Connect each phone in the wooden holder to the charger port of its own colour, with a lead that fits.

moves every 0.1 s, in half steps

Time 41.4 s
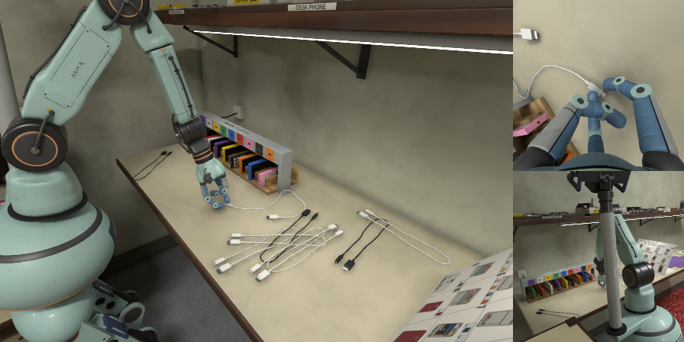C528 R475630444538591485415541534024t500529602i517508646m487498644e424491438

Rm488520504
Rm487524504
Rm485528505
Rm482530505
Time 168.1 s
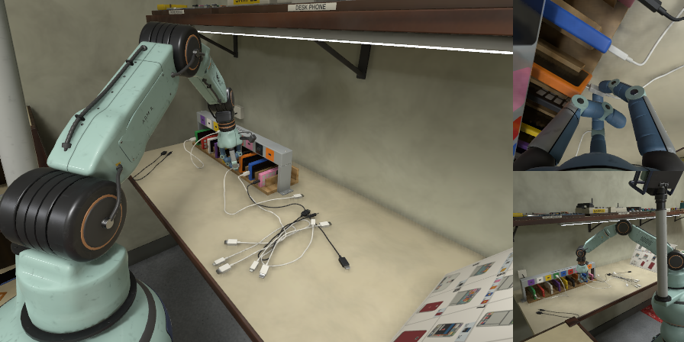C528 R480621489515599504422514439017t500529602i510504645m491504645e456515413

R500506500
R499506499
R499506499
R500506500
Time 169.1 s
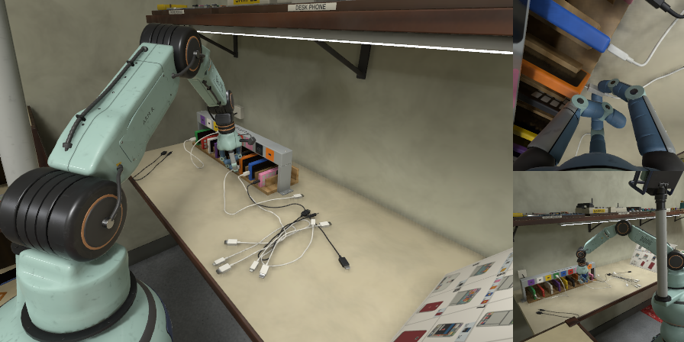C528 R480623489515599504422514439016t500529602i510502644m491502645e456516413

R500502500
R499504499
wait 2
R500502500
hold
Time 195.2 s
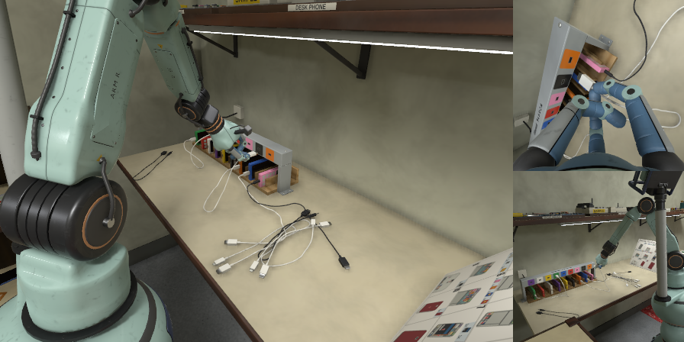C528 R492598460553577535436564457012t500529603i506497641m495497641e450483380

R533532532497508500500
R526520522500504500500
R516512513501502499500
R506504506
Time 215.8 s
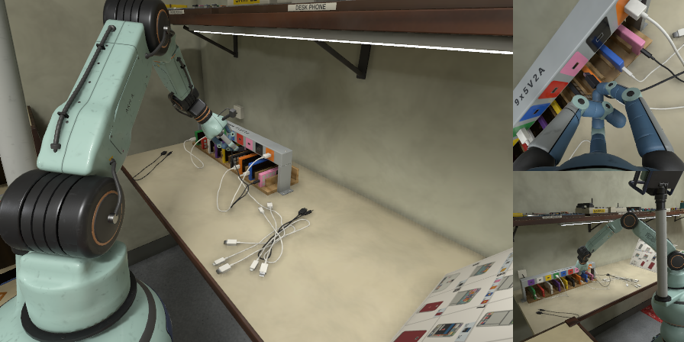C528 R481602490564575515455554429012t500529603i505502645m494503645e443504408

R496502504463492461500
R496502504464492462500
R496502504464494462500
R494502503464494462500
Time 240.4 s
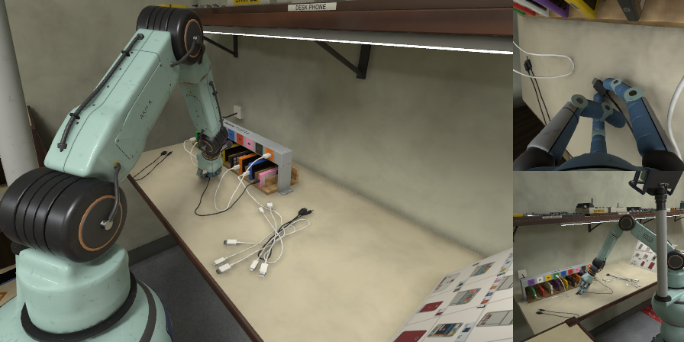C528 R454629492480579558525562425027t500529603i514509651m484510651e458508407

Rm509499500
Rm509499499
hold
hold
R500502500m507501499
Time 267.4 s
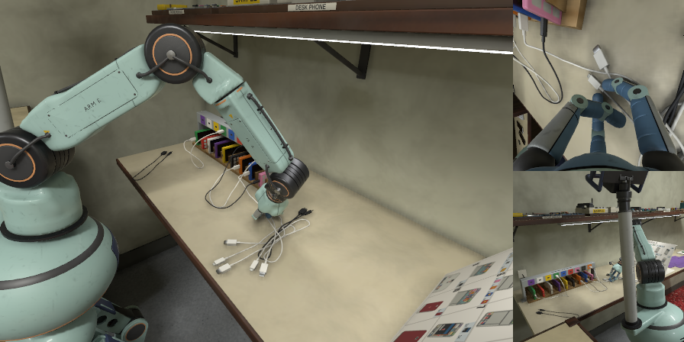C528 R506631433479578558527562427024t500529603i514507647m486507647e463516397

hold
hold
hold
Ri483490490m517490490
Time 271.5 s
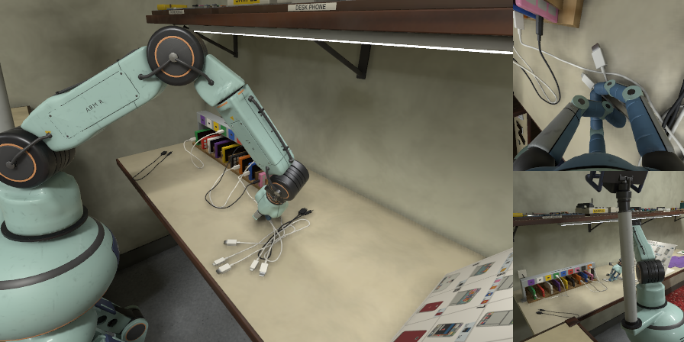C528 R505632433479579558527562426011t500529603i506498642m495498642e463516397

R474452495494510494500
R452436503483520486500
R432430518474528478500
R421436535470528471500
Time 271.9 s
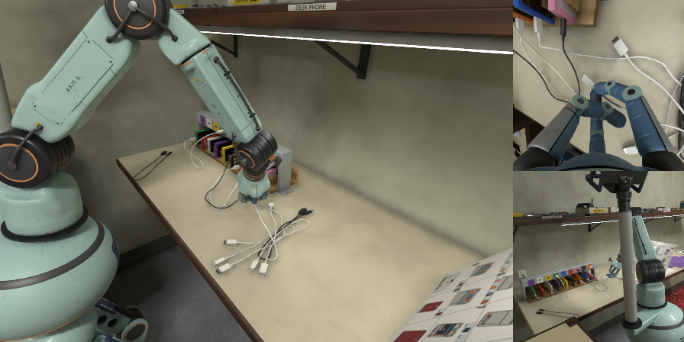C528 R497620434495586551522551417011t500529603i506498642m495498642e448497401

R414446551468524466500
R412456562471516466500
R412462570474508464500
R417470576478502462500
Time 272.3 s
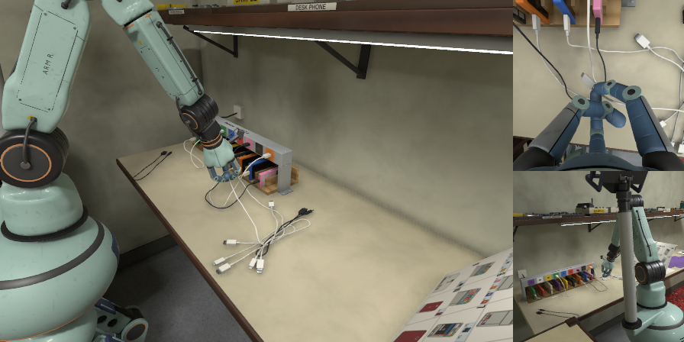C528 R477609449528592529522524405011t500529603i506498642m495498642e420480409

R419478580481498462500
R420486584483496463500
R423490590485494461500
R428494594485494458500
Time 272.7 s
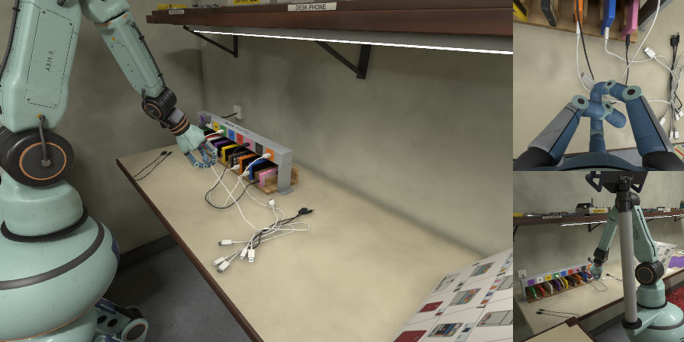C528 R461606467553583519529504404011t500529603i506498642m495498641e407477416

R432500596487494456500
R437508593488498455500
R446516590490502451500
R453522585491508446500
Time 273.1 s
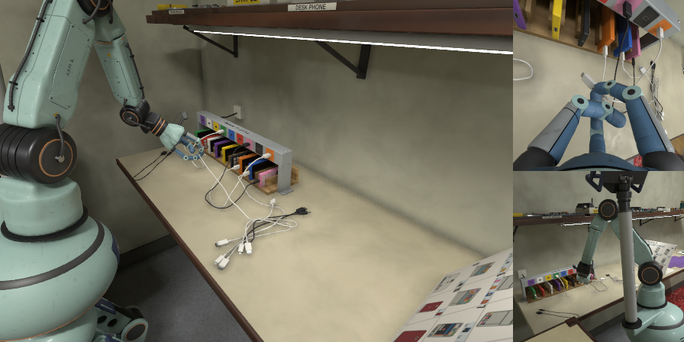C528 R449607486578561512526485405011t500529603i506498642m495498641e401487440

R463528578494512444500
R477536570499518443500
R489540560504522445500
R502542547508526449500
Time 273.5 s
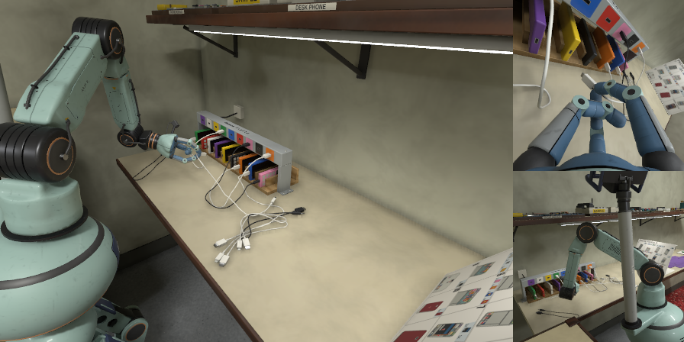C528 R445613500597525499504479402011t500529603i506498642m495498641e392513468

R512540537511528455500
R520534525512526464500
R521526518511520474500
R523518514510514484500
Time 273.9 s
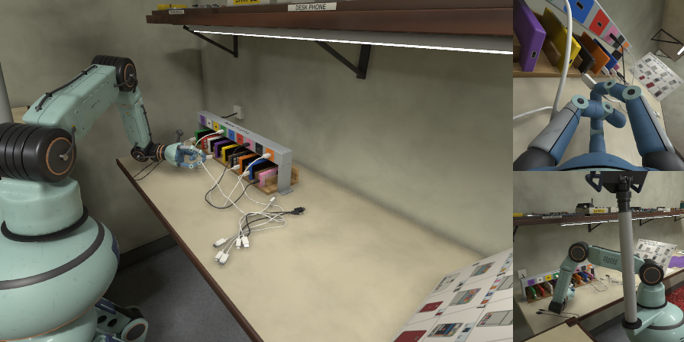C528 R449620505598502482482488402011t500529603i506498642m495498641e392538479

R527514512508510494500
R520510508506504500500
R507506504503500500500
hold
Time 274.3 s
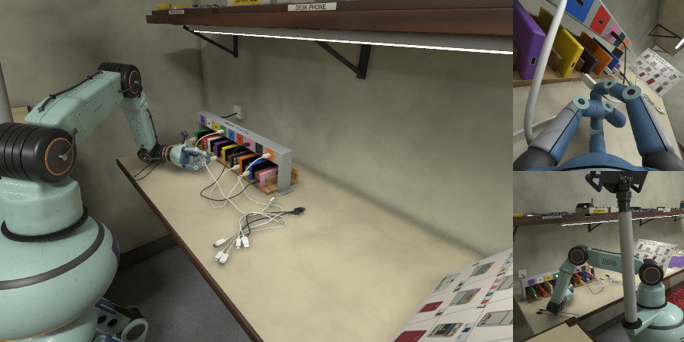C528 R452621507598502479479492403011t500529603i506498642m495498641e394543480

R500498500
hold
hold
hold
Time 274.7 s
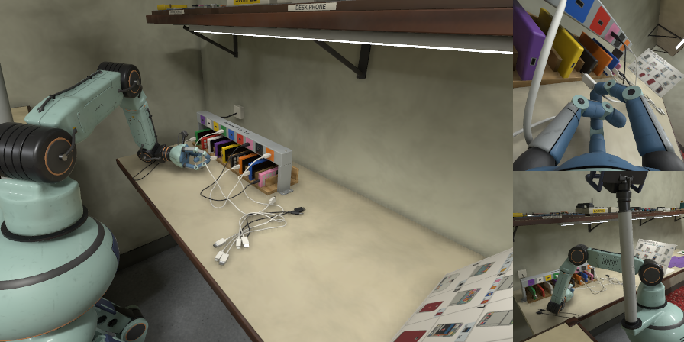C528 R452621507598502479479492402011t500529603i506498642m495498641e394543480

hold
hold
hold
hold
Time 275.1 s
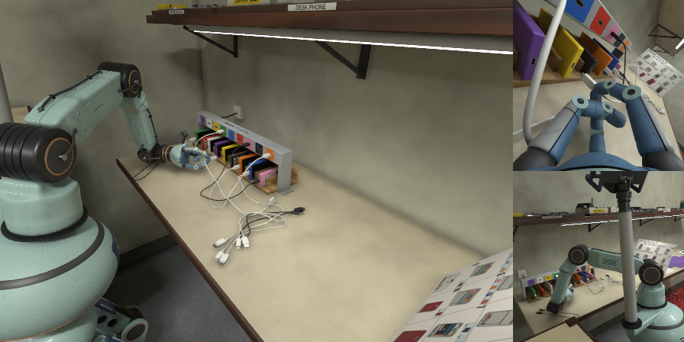C528 R452621507598502479479492402011t500529603i506498642m495498641e394543480

hold
hold
hold
hold
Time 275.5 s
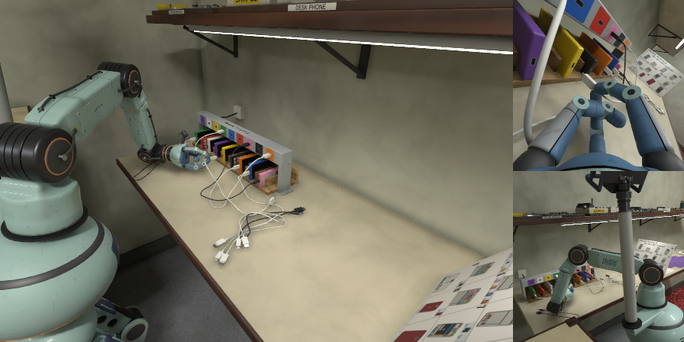C528 R452621507598502479479492402011t500529603i506498642m495498641e394543480

hold
hold
hold
hold
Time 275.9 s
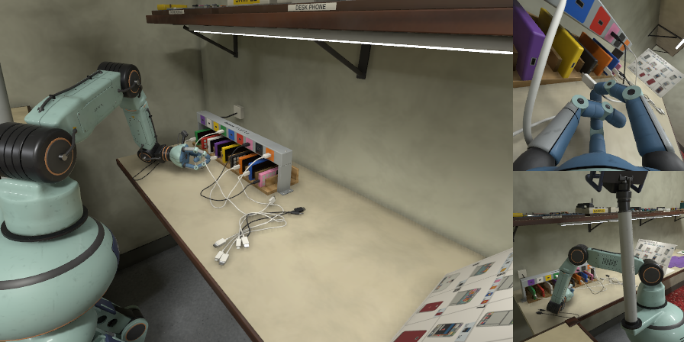C528 R452621507598502479479492402011t500529603i506498642m495498641e394543480

hold
hold
hold
hold
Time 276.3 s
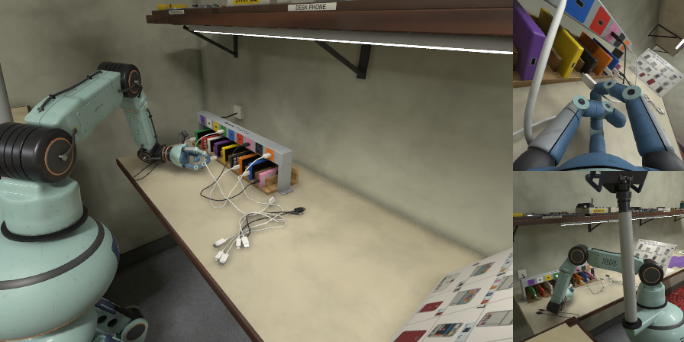C528 R452621507598502479479492402011t500529603i506498642m495498641e394543480

hold
hold
hold
hold
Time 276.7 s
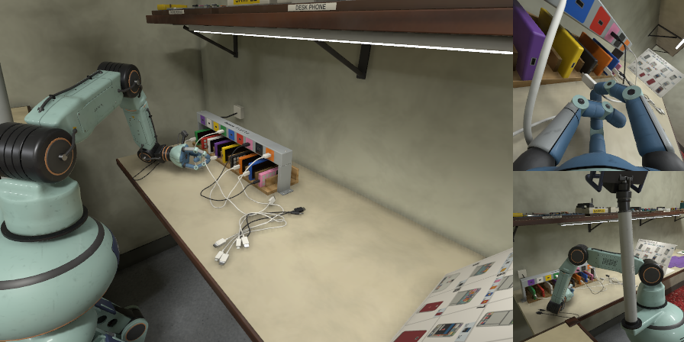C528 R452621507598502479479492402011t500529603i506498642m495498641e394543480

hold
hold
hold
hold
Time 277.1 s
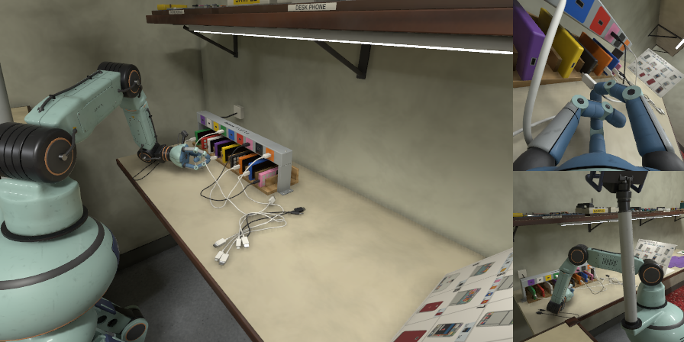C528 R452621507598502479479492402011t500529603i506498642m495498641e394543480

hold
hold
hold
hold
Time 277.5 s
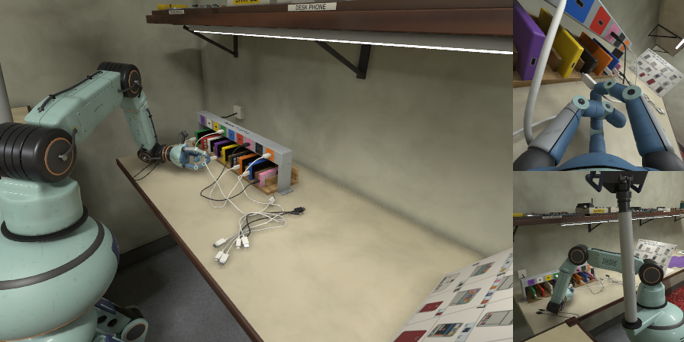C528 R452621507598502479479492402011t500529603i506498642m495498641e394543480

hold
hold
hold
hold
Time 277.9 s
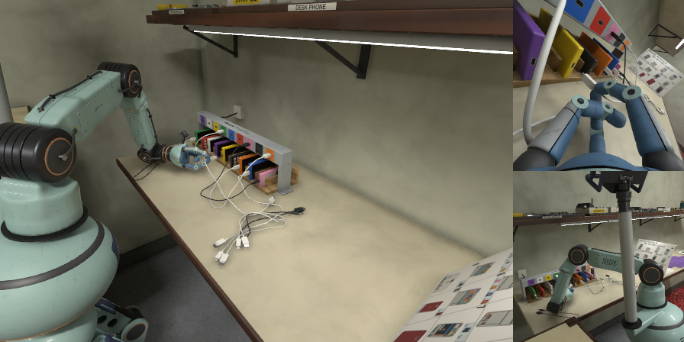C528 R452621507598502479479492402011t500529603i506498642m495498641e394543480

hold
hold
hold
hold
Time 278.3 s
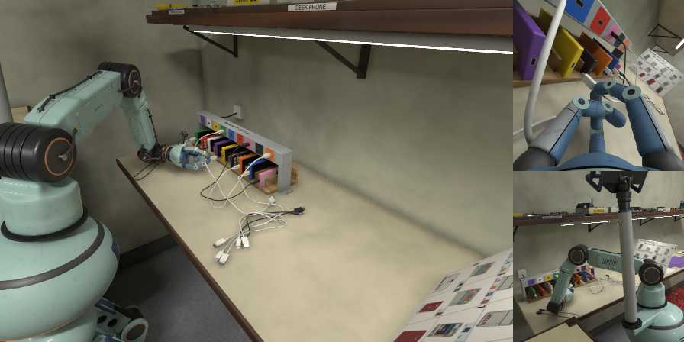C528 R452621507598502479479492402011t500529603i506498642m495498641e394543480

hold
hold
hold
hold
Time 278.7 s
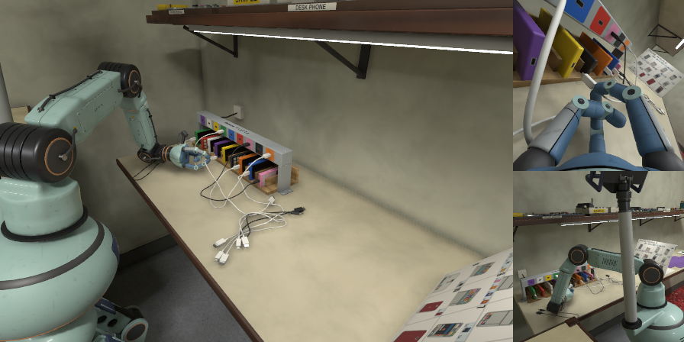C528 R452621507598502479479492402011t500529603i506498642m495498641e394543480

hold
hold
hold
hold
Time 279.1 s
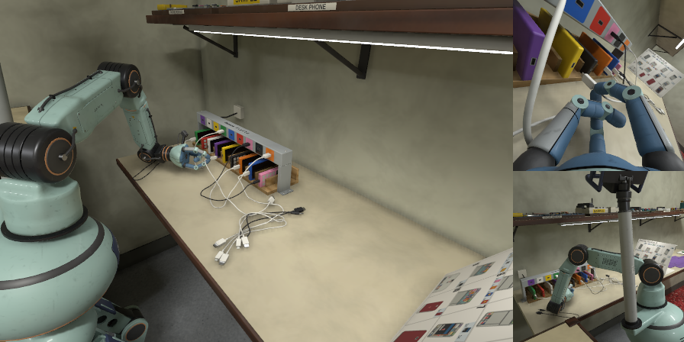C528 R452621507598502479479492402011t500529603i506498642m495498641e394543480

hold
hold
hold
hold
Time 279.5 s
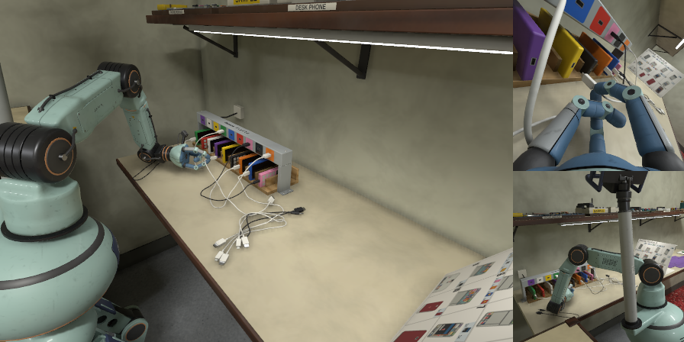C528 R452621507598502479479492402011t500529603i506498642m495498641e394543480

hold
hold
hold
hold
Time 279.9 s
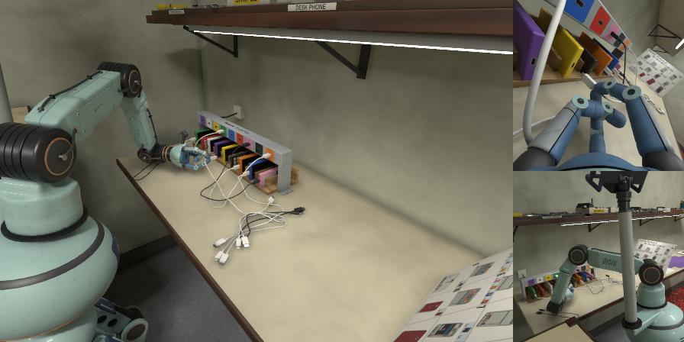C528 R452621507598502479479492402011t500529603i506498642m495498641e394543480

hold
hold
hold
hold
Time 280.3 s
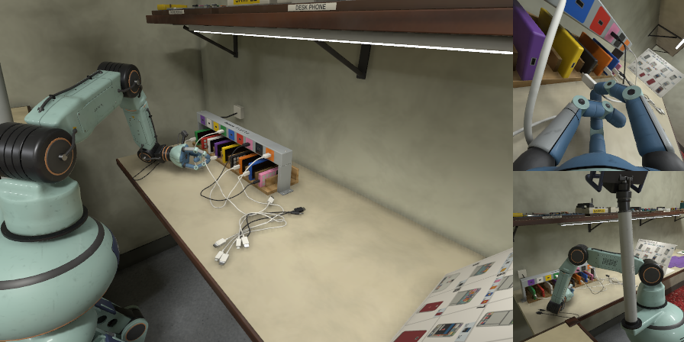C528 R452621507598502479479492402011t500529603i506498642m495498641e394543480

hold
hold
hold
hold
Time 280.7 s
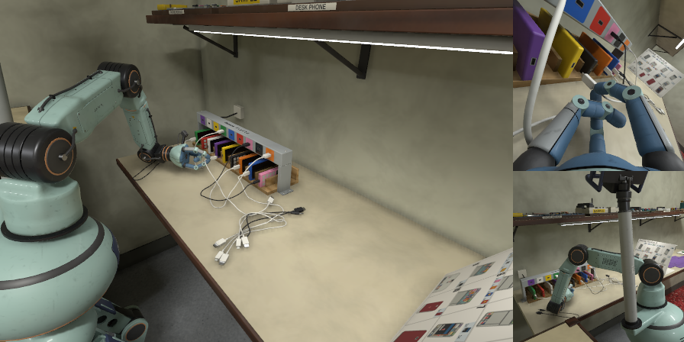C528 R452621507598502479479492402011t500529603i506498642m495498641e394543480

hold
hold
hold
hold
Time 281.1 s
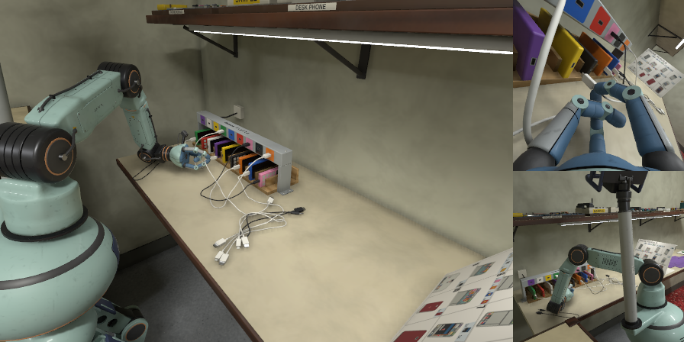C528 R452621507598502479479492402011t500529603i506498642m495498641e394543480

hold
hold
hold
hold
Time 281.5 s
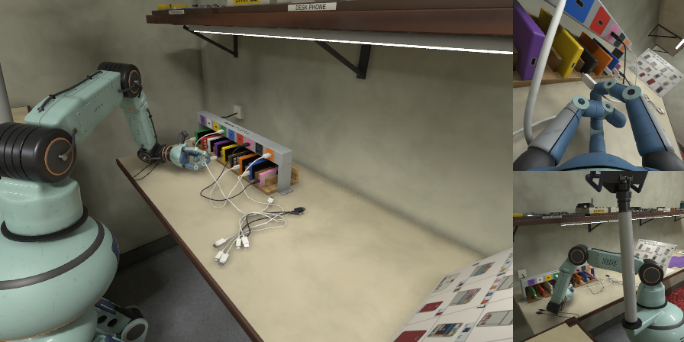C528 R452621507598502479479492402011t500529603i506498642m495498641e394543480

hold
hold
hold
hold
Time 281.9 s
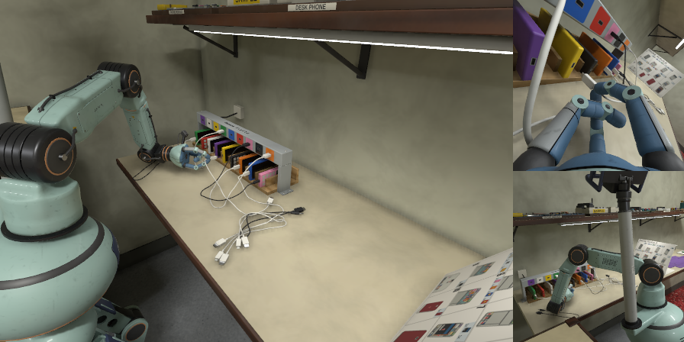C528 R452621507598502479479492402011t500529603i506498642m495498641e394543480

hold
hold
hold
hold
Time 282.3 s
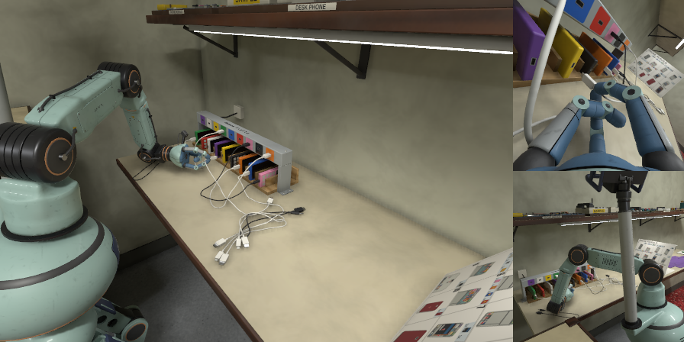C528 R452621507598502479479492402011t500529603i506498642m495498641e394543480

hold
hold
hold
hold
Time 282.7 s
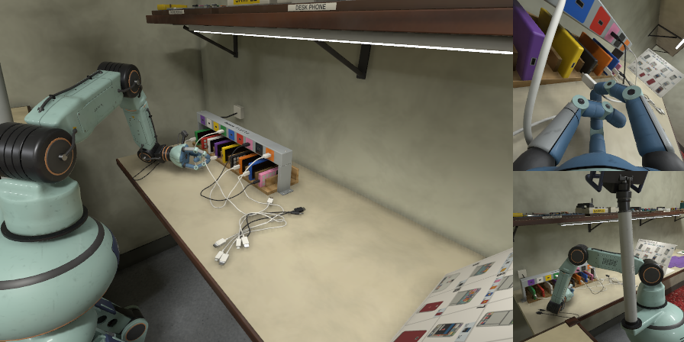C528 R452621507598502479479492402011t500529603i506498642m495498641e394543480

hold
hold
hold
hold
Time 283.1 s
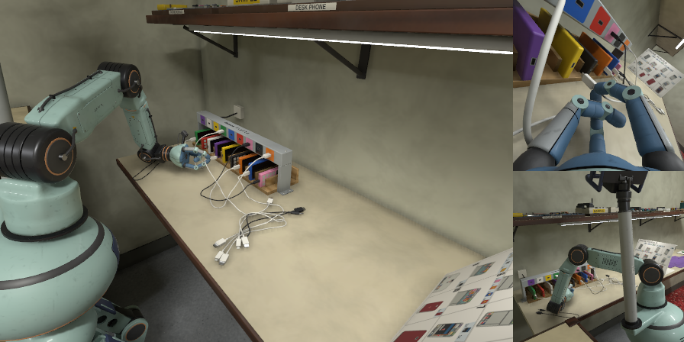C528 R452621507598502479479492402011t500529603i506498642m495498641e394543480

hold
hold
hold
R506500506
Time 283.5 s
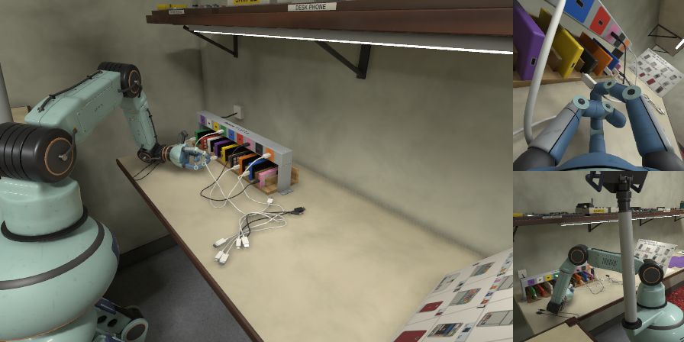C528 R452621507598502479479492402011t500529603i506498642m495498641e394543480

R509500511497500500500
R510498513
R510498513497500500500
R510498513496498501500
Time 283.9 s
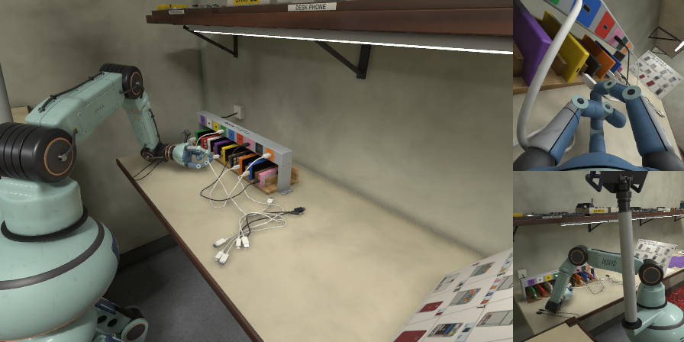C528 R454621509598501479479490403011t500529603i506498642m495498641e395544480

R510498513
R509500508
R507502504
R506502500
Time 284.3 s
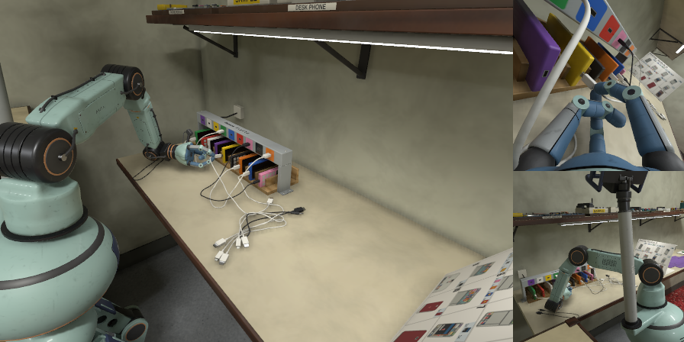C528 R456621511598502480480489403011t500529603i506498642m495498641e396544480

R507502499
R506504500
R506502500
R504502501
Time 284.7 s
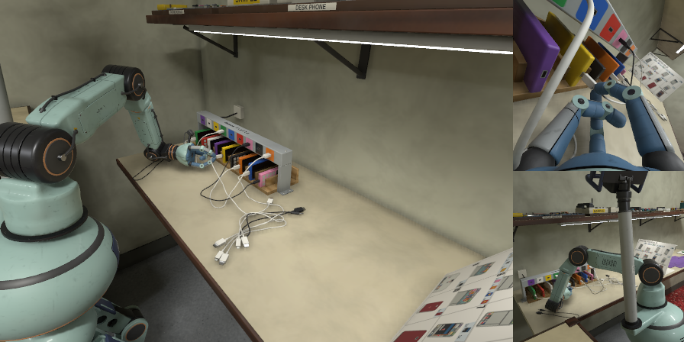C528 R457621511598502480480489403011t500529603i506498642m495499641e397545480

R504500504
R506500508
R507500510
hold
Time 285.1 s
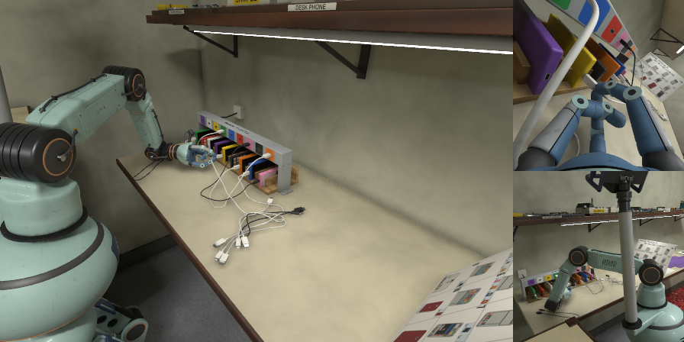C528 R457621512598502479480489403010t500529603i505500642m495500642e397545480

hold
hold
R507502501
R510504501
R511506506
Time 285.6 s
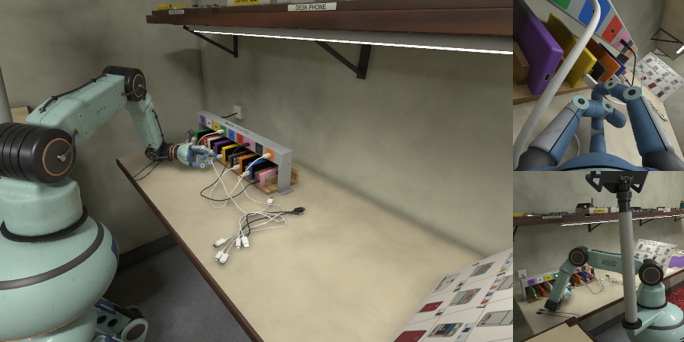C528 R458621511598501480480489403010t500529603i505500642m495500642e398546480

R513504510
R514502511
R516500513
R517500514
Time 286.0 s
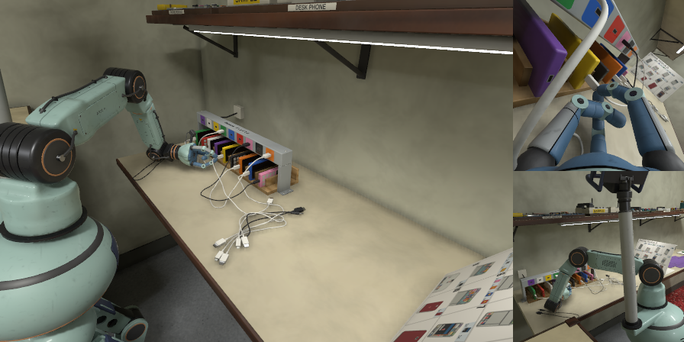C528 R458622512598501479479489403012t500529603i504504642m494504643e398547480

R517500514
R514500508
R510500501
R508500497
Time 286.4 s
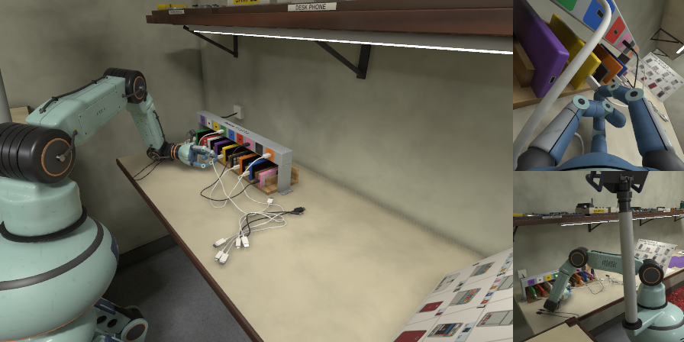C528 R459622513598501479479489403013t500529603i504505642m493505643e398547480

R506500494
R506500497
hold
hold
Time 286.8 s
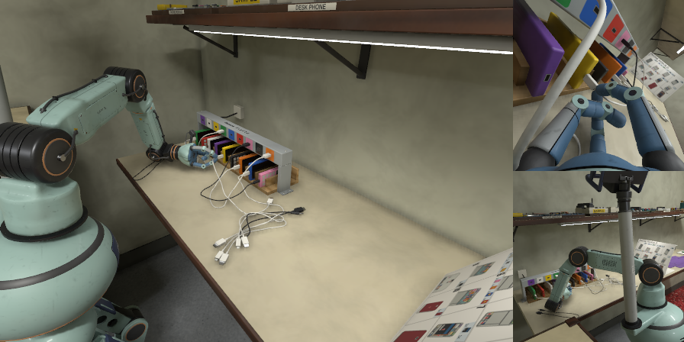C528 R459622512598501479480489403010t500529603i504502641m494501642e398546480

Ri514508503m492507505
Ri513508501
R504500501i513507500m489509505
Ri509505502m494505502
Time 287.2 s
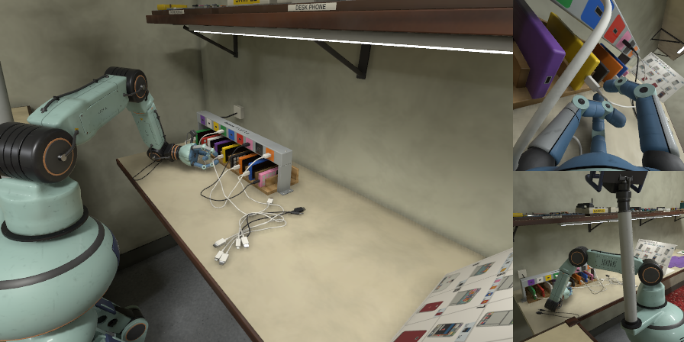C528 R459622512598502480480489403027t500529603i516509642m485508647e398546480

Ri502501504m498502501
Ri498500504
Ri496498502m501499500
hold
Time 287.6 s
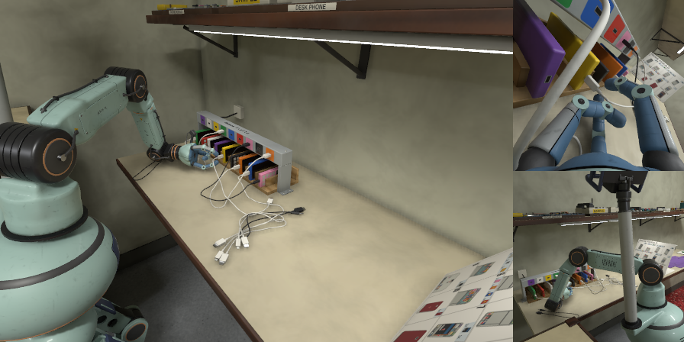C528 R459622512598502480480489403028t500529603i517509646m485509647e398546480

hold
R475498509
R449490512501500501500
R443460492506500506500
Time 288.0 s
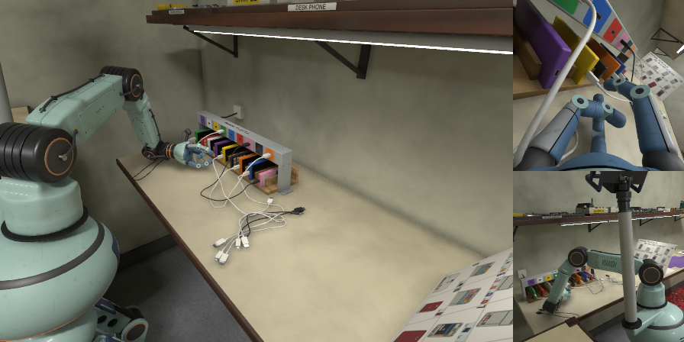C528 R452620513598503480480490402026t500529603i515508646m485509647e395546481

R454430467516500510500
R484410448533508515500
R511404440548520516500
R529412436553528515500
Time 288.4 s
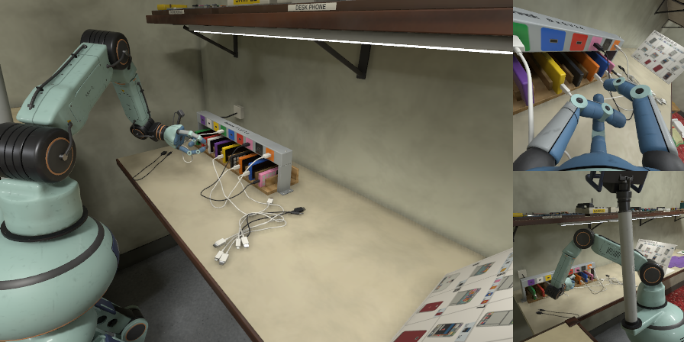C528 R450602502595519475473514405026t500529603i515508646m485509647e393521472

R537422430554532514500
R542434426554536511500
R544444423552540509500
R546454422550542506500
